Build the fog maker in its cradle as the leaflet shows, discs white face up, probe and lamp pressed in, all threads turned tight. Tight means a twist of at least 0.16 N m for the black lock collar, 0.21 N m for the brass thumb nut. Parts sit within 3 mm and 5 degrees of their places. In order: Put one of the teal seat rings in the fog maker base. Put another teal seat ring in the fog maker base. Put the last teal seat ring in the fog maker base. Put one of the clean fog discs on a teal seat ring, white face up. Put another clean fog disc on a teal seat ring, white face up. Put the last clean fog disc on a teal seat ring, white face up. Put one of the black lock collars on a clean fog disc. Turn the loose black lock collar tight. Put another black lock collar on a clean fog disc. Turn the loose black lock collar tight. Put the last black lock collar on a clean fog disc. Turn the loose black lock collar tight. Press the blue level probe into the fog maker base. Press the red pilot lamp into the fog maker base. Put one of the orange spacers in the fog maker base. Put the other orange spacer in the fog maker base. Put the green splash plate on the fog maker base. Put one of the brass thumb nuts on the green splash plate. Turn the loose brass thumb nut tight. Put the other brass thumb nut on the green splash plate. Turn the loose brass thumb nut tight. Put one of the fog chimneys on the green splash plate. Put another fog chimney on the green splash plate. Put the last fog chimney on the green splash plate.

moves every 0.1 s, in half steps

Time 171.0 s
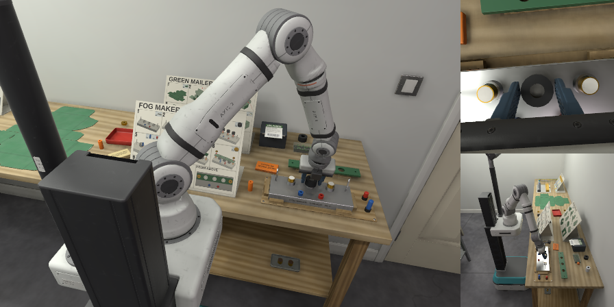C535 R578669454508594533598499480048e529536414

R498500499482450501500
R499500498471424500500
R501500496467412495500
R501500496468410490500
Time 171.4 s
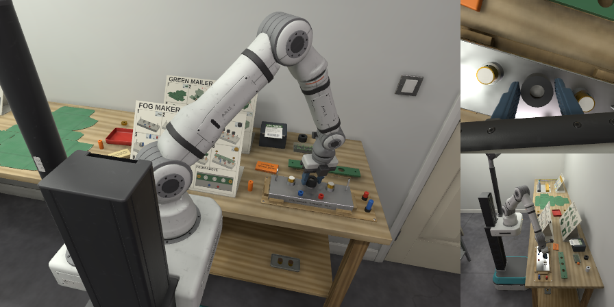C535 R578669454497598521599499517048e530538418

R501500496469408486500
R501498498475418486500
R501498498487440491500
R501498498497464497460
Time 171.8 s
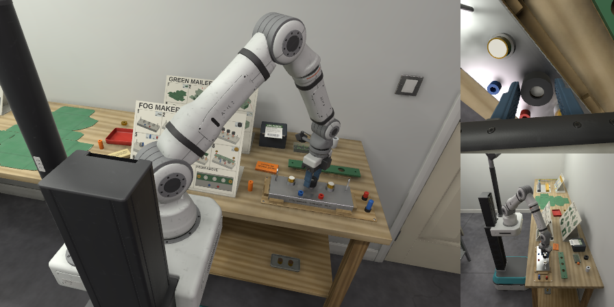C535 R578669454500600501572500569048e528539423

R499500498500484500460
R500500500500496500460
R501500502500500500460
R498500501500500500490
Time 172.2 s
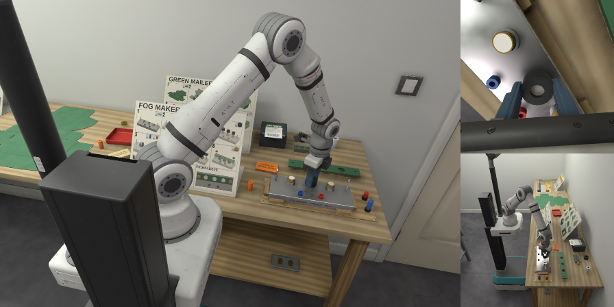C535 R578669454500600500564500577041e528539423

R498500501500500500490
R498500501500520500490
R498500501500560500500
R498500501500596500500
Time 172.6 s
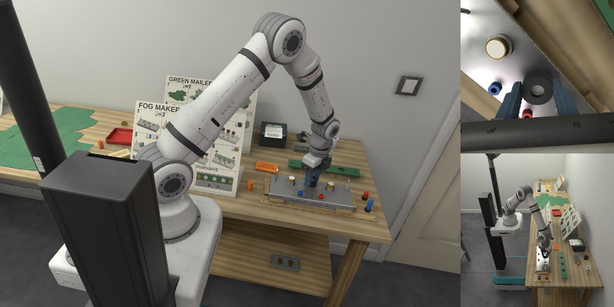C535 R578669453500600500581500559041e528539423

R498500501500610500500
R501500502500612500500
R501500502499614498500
R501500502499614498500
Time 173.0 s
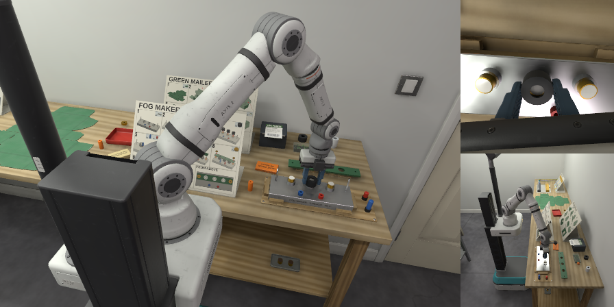C535 R578669453500600500599500485041e528539423

R501500502500614500500
R502500501499612498500
R502500501499612498500
R502500501499612498500
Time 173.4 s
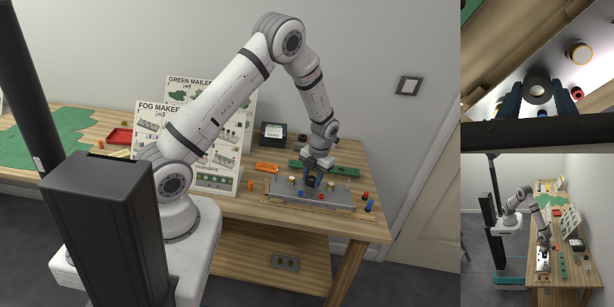C535 R578669454500600500568500427041e528539423

R504500501499614498500
R504500501499614498500
R504500499499614498500
R504500499499612498500
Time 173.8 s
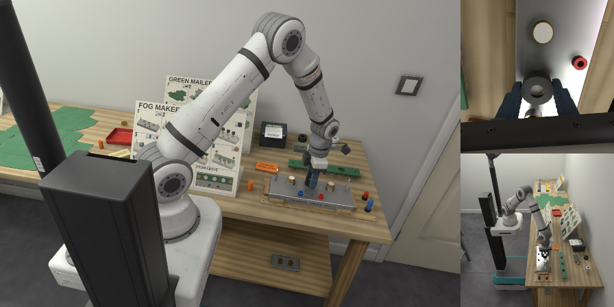C535 R578670454500600501488501401041e528539423

R504500499498612499500
R506500498498614499500
R503502497498614499500
R503502497498614501500
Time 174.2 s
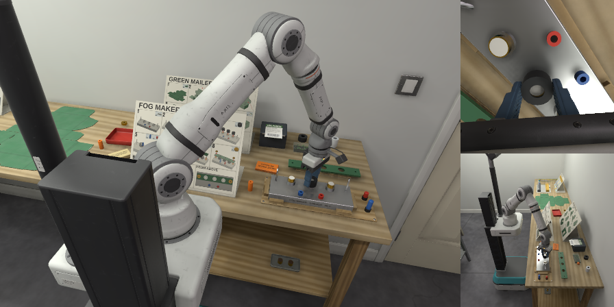C535 R578670454500600501429501430041e528539423

R503502497500612500500
R503502495500612500500
R503502495500612500500
R503502495500614500500
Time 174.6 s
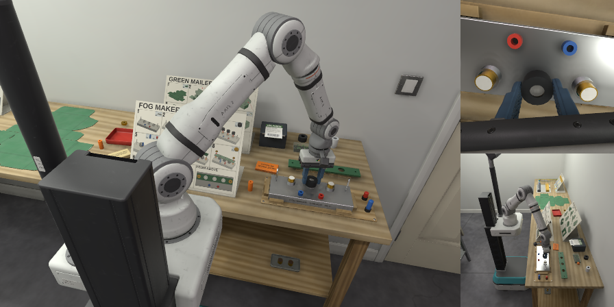C535 R578670454501600501400500509041e528539423

R501502496500614500500
R501502496500606500500
R501502496500588500500
R499502496500562500500
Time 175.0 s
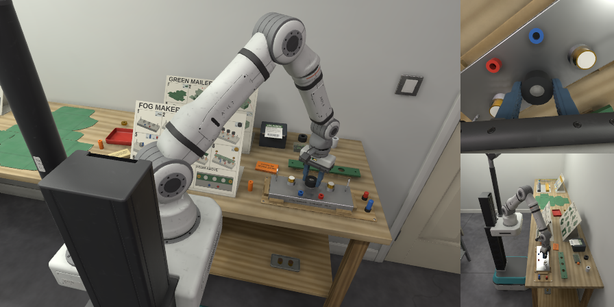C535 R578670454501600501427500568041e528539423

R499502496500532500500
hold
hold
R499502496498500501510
R499502496498500501508
